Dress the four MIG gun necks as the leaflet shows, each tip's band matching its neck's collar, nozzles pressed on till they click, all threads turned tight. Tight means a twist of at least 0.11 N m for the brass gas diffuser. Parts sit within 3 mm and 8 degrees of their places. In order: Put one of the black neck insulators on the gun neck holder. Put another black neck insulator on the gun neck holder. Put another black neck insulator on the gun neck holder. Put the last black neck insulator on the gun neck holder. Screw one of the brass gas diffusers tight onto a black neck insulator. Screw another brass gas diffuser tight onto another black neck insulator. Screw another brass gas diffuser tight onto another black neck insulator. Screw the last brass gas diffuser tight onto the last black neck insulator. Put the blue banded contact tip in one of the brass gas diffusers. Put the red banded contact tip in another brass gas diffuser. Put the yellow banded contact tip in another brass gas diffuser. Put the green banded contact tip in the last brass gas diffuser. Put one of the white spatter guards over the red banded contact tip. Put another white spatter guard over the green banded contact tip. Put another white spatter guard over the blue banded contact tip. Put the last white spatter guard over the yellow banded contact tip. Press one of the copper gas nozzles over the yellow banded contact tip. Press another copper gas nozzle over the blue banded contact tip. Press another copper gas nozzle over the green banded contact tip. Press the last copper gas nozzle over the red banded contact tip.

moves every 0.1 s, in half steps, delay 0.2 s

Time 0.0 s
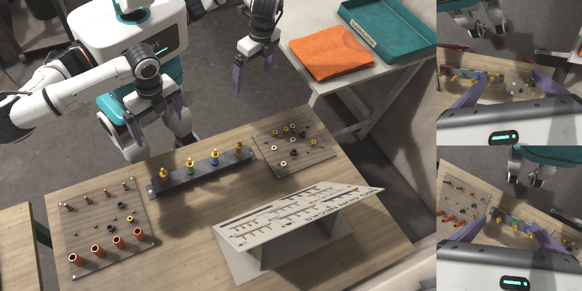C558 R459685377500600500574500567128e393630344 L529680423500600500574500568128e547626495

hold
B500500504
B500500514
B500500528
L501500502 B500500542
R503500501 B500500553
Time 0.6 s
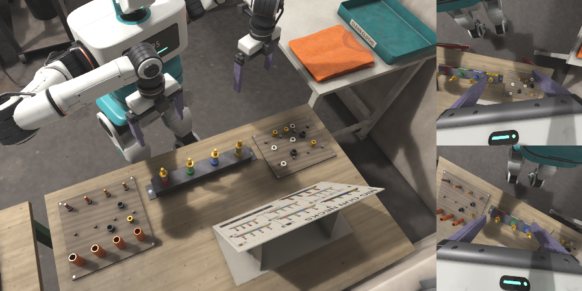C558 R462685377500600500572500569128e395630344 L530680426500600500572500570128e546626497

L501500502 B500500562
R501500502 L501500502 B500500569
B500500573
B500500574
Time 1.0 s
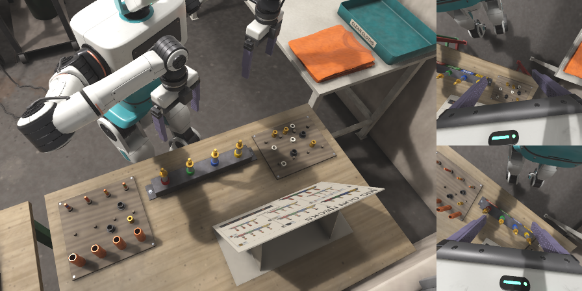C558 R476685385500600500559500581128e414630340 L535680444500600500559500581128e540626515

B500500572
B500500567
B500500560
B500500550
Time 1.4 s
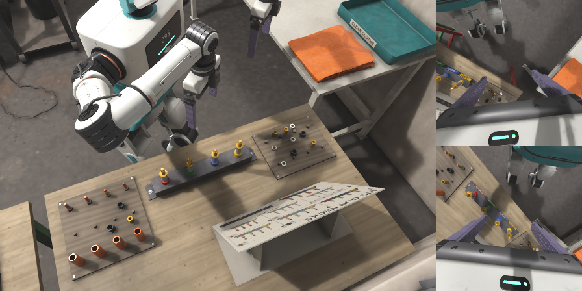C558 R492685398500600500540500592128e441630341 L536680469500600500540500592128e525626539

B500500538
B500500525
R499500498 L499500498 B500500512
R498500496 L501500497 B507500503
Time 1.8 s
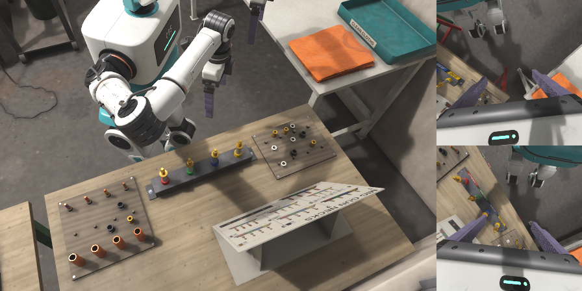C558 R501685408500600500527500596128e461630344 L535680485500600500526500596128e512626554

B521500499
B537500499
B548500499
L504502498 B551500500
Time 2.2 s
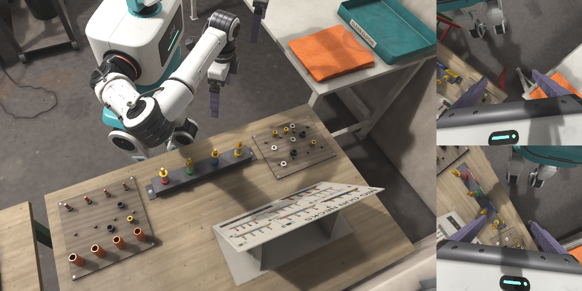C558 R506685407501600500526500597128e466630344 L539680484501600500525500597128e514626555

B545500500
B533500500
B516500500
B503500497
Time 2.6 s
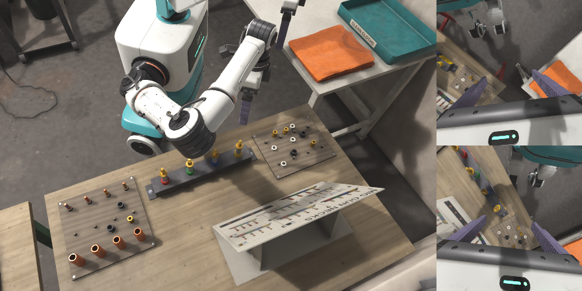C558 R527685401500600500526500597128e486630339 L560681478500600500525500597128e534626549

B498500489
B498500479
B500500468
B501500459
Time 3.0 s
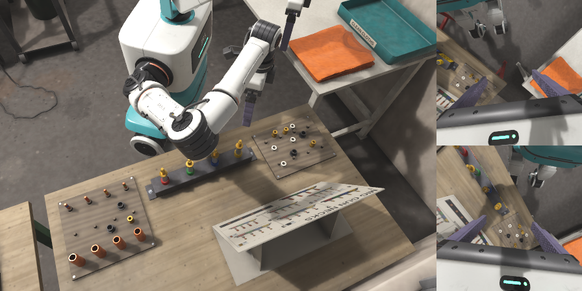C558 R527685400500600500528500596128e489630337 L562680476500600500528500596128e540626547

L499500498 B501500450
B500500443
R499500498 B500500436
B500500431
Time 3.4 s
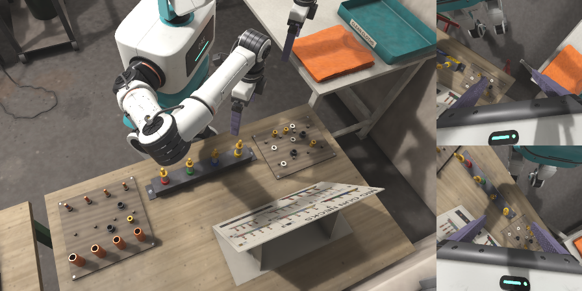C558 R519685390500600500540500591128e474630334 L564680461500600500540500592128e550626536

B500500426
L499500498 B500500423
B500500421
B500500421
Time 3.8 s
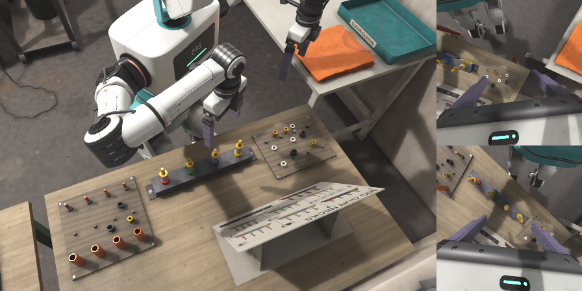C558 R503685377500600500559500581128e448630332 L562680437500600500559500581128e564626514

B500500421
B500500424
B500500427
B500500432
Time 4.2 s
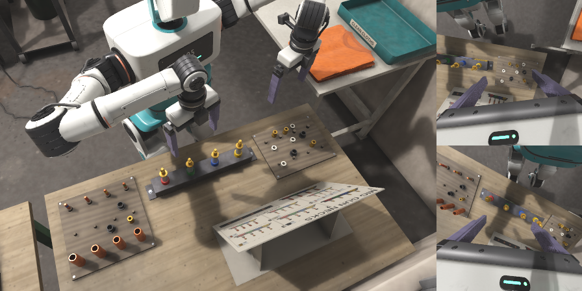C558 R483685368500600500577500564128e418630337 L554680411500600500577500564128e575626486

B500500438
B500500446
L503500501 B500500454
B500500462
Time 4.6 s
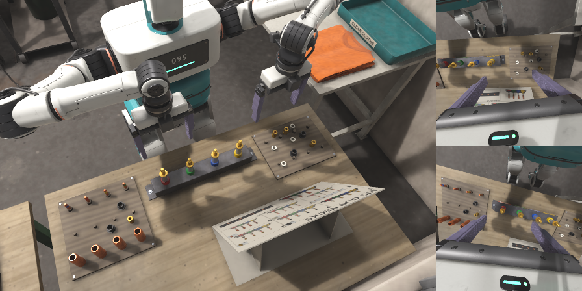C558 R465685364500600500588500547128e394630347 L543680392500600500588500548128e578626460

B500500471
B500500481
R503500501 L501500502
hold
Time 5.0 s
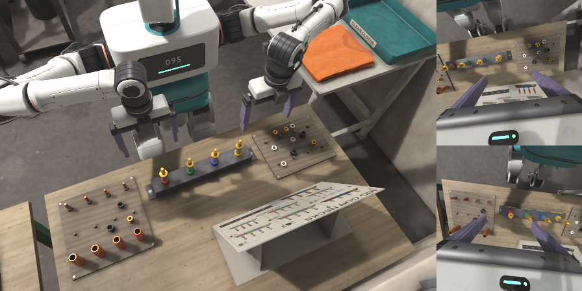C558 R455685363500600500593500538128e381630355 L536680383500600500592500538128e578626445

hold
hold
hold
R491508489500500500460 L510510507500500500460
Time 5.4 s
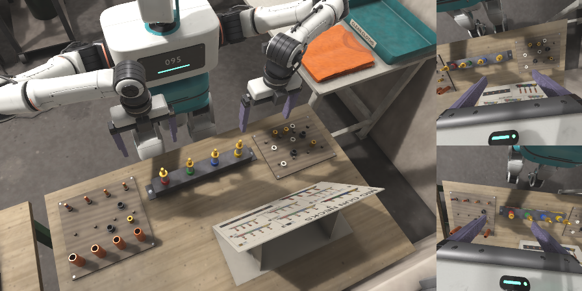C558 R455685363500600500593500537128e380630356 L536680383500600500593500538128e578626444

R480518476500500500460 L525524515500498500460
R469530461500500500460 L540540524500498500460
R461540450 L549550530
R452548438500500500460 L560560539500498500460
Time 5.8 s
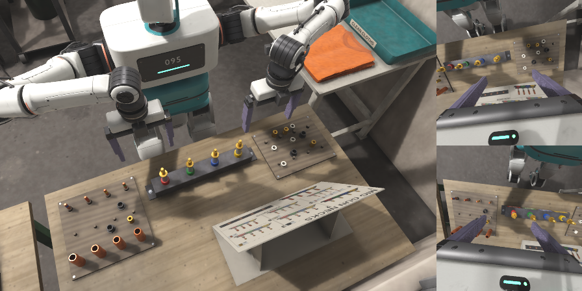C558 R452688360500600500593500537128e378632356 L539684385500600500592500538122e580628446

R446552430498500501460 L568568543500498500460
R442552427498500501460e453536513 L571570544500498500463e527552569
R443552429498500501460e456534514 L571570544
R443554429498500501474e462534513 L569568545
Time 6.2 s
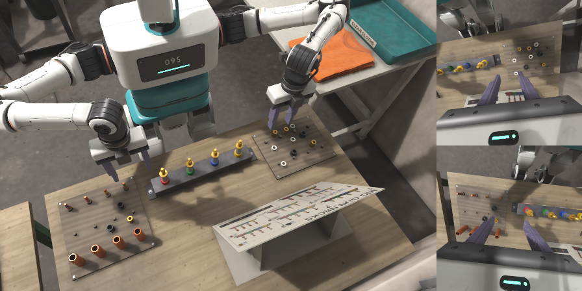C558 R441699346500600500593500537071e368641357 L553698393499600500592501539039e587638458

R443556429e468530512 L569570545502498499500
R443556429 L571572544
R448558434 L570570543
R461568450 L565566541501498497500
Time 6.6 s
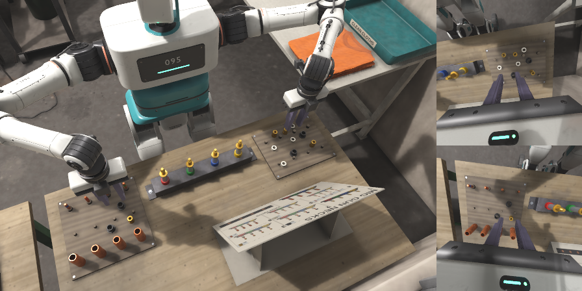C558 R428711331500600500593500537035e360648360 L568713403499600500592501540034e591650473

R476574467 L557560538
R489568485 L546550529499498498500
R498554496 L534540522
R502534499 L519528513
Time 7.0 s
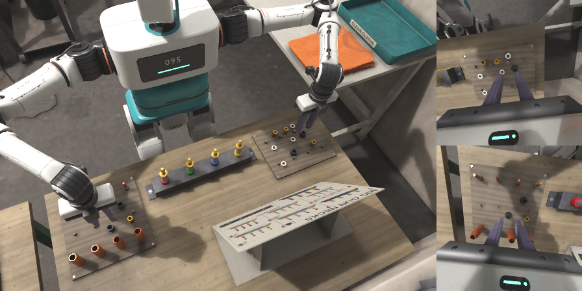C558 R420727321500600500593500537035e356656361 L583728412500600500591500541034e590661487

R500520500500500500500 L509518505
R500512500 L503510501
L500506500
R501502502
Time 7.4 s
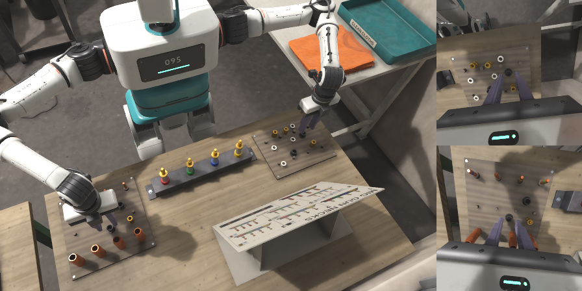C558 R420733321500600500593500537035e357658360 L585733414500600500591500541034e589663489

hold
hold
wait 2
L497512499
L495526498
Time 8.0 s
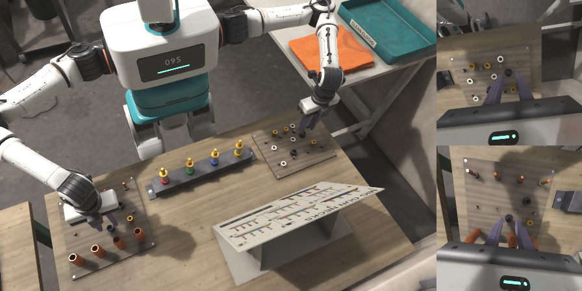C558 R420733321500600500593500537035e357658360 L585733414500600500591500541034e589663489

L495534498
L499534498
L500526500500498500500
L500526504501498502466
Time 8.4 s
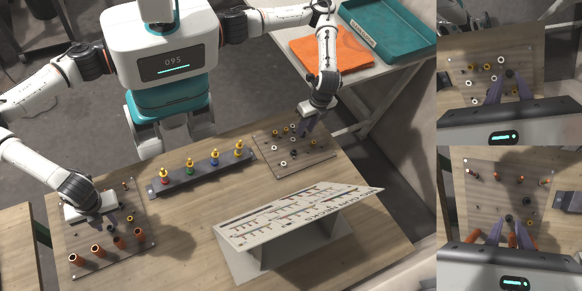C558 R420733321500600500593500537035e357658360 L585738413500600500591500541034e589663488

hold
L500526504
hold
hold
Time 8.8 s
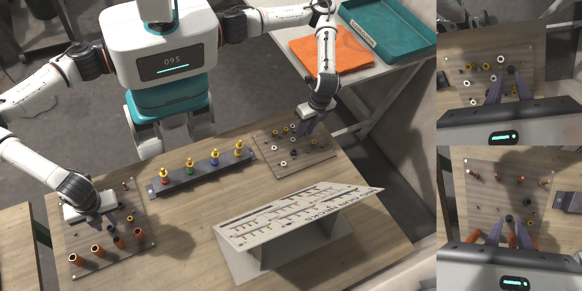C558 R420733321500600500593500537035e357658360 L585739413502600500591498542022e590663487

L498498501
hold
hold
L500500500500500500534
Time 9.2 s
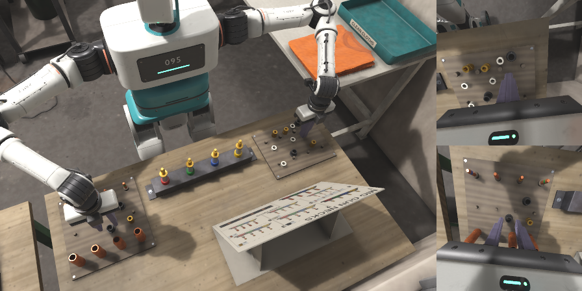C558 R420733321500600500593500537035e357658360 L585742414500600500591500542000e590663488

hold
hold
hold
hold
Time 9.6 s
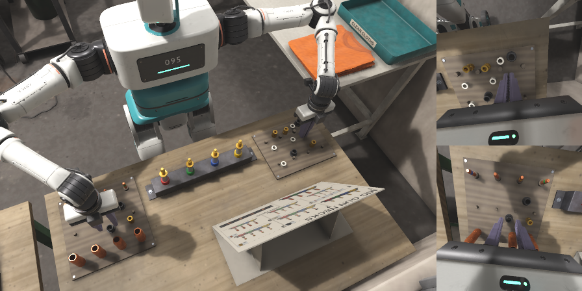C558 R420733321500600500593500537035e357658360 L585742414500600500591500542015e590663488

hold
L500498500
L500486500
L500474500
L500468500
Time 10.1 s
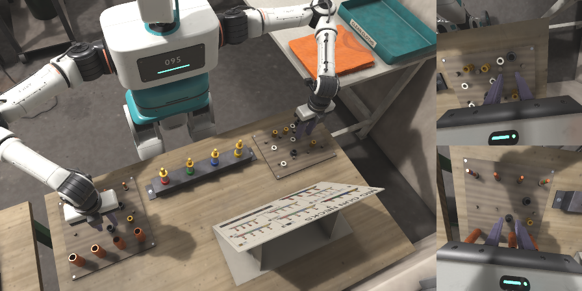C558 R420733321500600500593500537035e357658360 L585742414500600500591500542034e590663488

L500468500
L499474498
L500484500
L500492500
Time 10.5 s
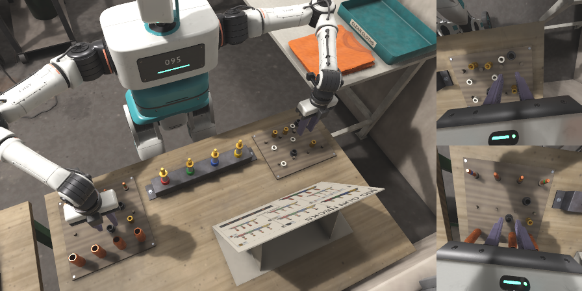C558 R420733321500600500593500537035e357658360 L585735414500600500591500542034e589663489

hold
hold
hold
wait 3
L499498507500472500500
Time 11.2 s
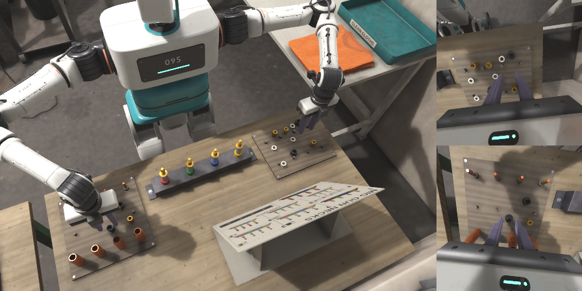C558 R420733321500600500593500537035e357658360 L585733413500600500591500542034e589663488

L497498517500442500500
L495498527500426500500
L494498534500420500500
L494498540500418500500
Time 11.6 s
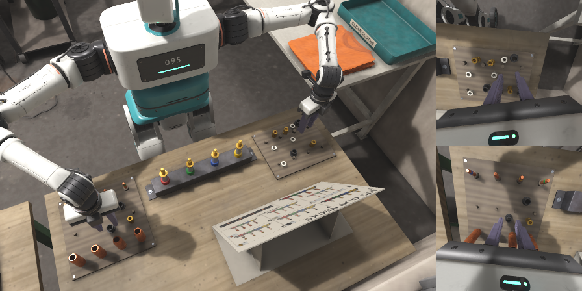C558 R420733321500600500593500537035e357658360 L584733416500600500575500566034e589664490

Re499500498 L492498541500416500500e483526539
L492498535500416500500e484526532
L494500525501420502500
L497504517503440501500
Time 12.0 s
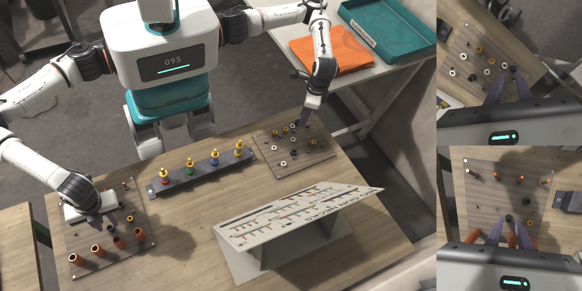C558 R420733321500600500593500537035e357658360 L583732424500600499522501597034e586668499

L500504509502462499500
L500502504500478500500
L500502500500490500500
L500502500500496500500
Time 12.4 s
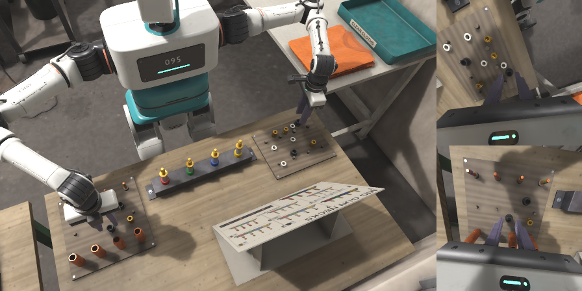C558 R420733321500600500593500537035e357658360 L582733427500600500482500598034e584670502

hold
L500500500
hold
hold
L500514500
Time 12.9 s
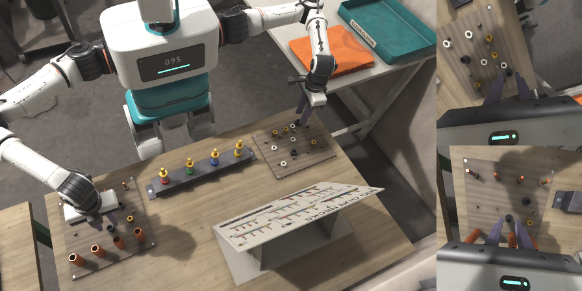C558 R420733321500600500593500537035e357658360 L582733427500600500479500598034e584670502

L500526500
L500534500
L500534500
L500526500
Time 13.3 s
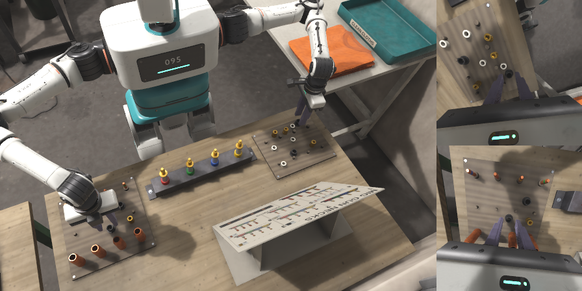C558 R420733321500600500593500537035e357658360 L582737427500600500479500598034e584670502

L500516500
L500508500
hold
hold
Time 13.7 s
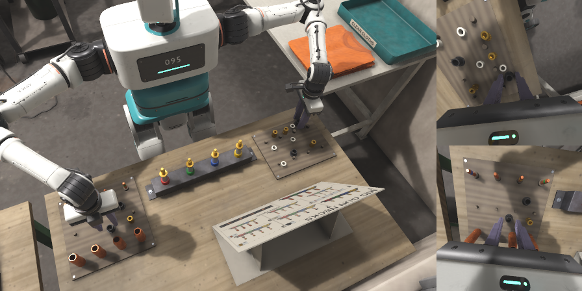C558 R420733321500600500593500537035e357658360 L582742427500600500479500598034e584670502

L500500500500500500466
hold
hold
hold
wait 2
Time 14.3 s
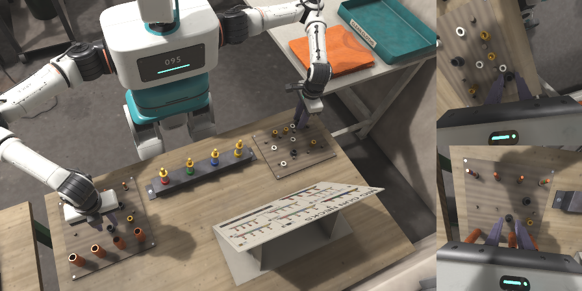C558 R420733321500600500593500537035e357658360 L582742428500600500479500598022e584670502

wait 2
L500486500
L497468499
L494446496
L490430493
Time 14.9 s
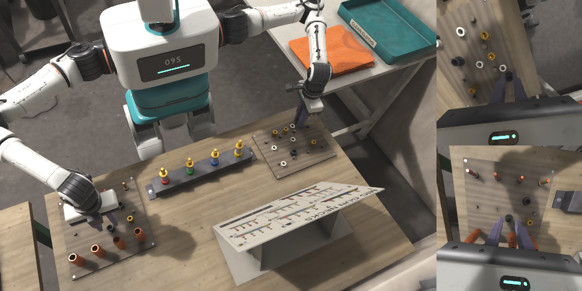C558 R420733321500600500593500537035e357658360 L582741427500600500479500598019e584670502

L475418483501502502500
L456414472501506502500
L436426461500508500500
L423442452500508500500
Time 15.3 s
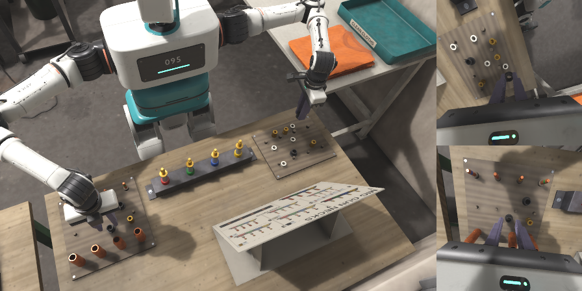C558 R420733321500600500593500537035e357658360 L579726426500600500480500598019e585668500

L414462447501508502500e520438418
L410474443501508502500e514430412
L407480442498506501500e505432405
L404482441499506503500
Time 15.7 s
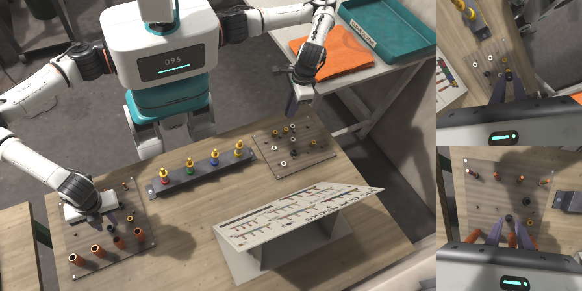C558 R420733321500600500593500537035e357658360 L563713416500600500486500599019e590658485

L406482440499508503500
L406484440499508503500
L406484440499508503500
L406482440499508503500
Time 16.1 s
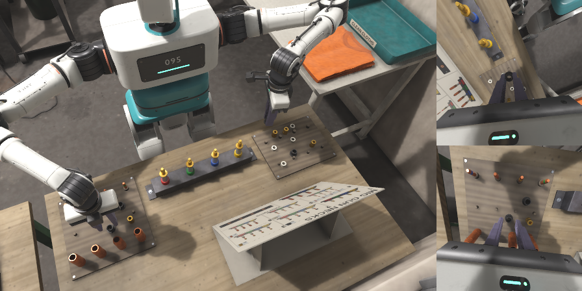C558 R420733321500600500593500537035e357658360 L543709404501600501491499600019e589643462

L406482440497508503500e450458406
L406482440496508502500e441460410
L412484443498508501500e439470416
L419490449499506503500e442482427
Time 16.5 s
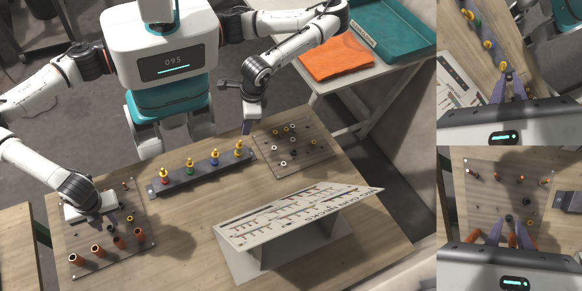C558 R420733321500600500593500537035e357658360 L522705391500600501497499600019e580633439

L437496459499506503500
L453502469498508501500
L474508481498506501500
L490512492
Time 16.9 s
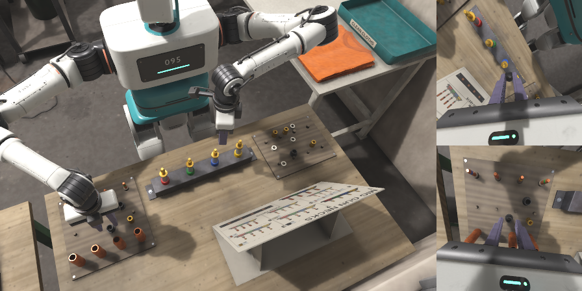C558 R420733321500600500593500537035e357658360 L505703381500600501503499600019e567628423

L498510496
L500504500500502500500
L500502500
hold
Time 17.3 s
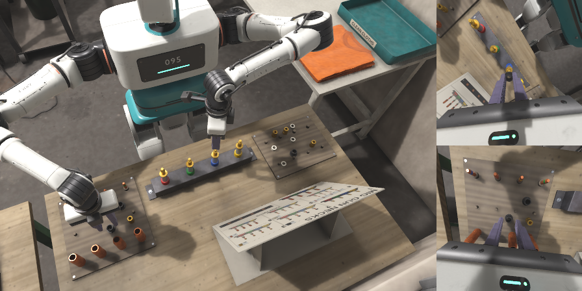C558 R420733321500600500593500537035e357658360 L502705378500600500505500600019e564628419

hold
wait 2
L500510500
L500522500
L501528502
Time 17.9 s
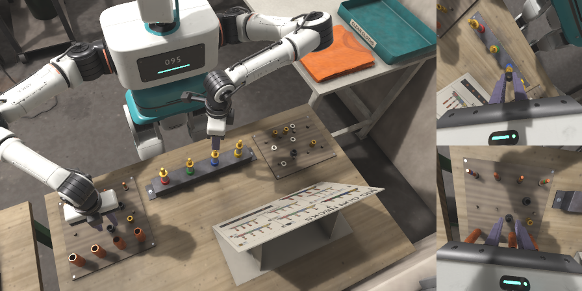C558 R420733321500600500593500537035e357658360 L501705378500600500506500600019e564629419

L501526502
L500522500
L500520500
L500524500
